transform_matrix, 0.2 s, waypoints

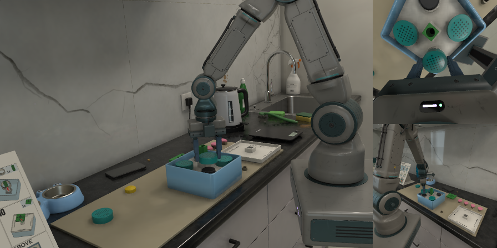R 426 -58 131, 1 -5 -100, -94 -35 0, 59. Base. Camera 260 975 506, 21 -95 -25, -98 -20 -7
matrix: 0.347 -0.938 0.014 0.426 -0.937 -0.347 -0.045 -0.058 0.047 0.003 -0.999 0.131; gripper: 0.059
base: 0.000 0.000 0.000

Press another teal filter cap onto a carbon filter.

matrix: 0.342 -0.939 0.018 0.426 -0.938 -0.343 -0.045 -0.057 0.048 -0.002 -0.999 0.119; gripper: 0.047
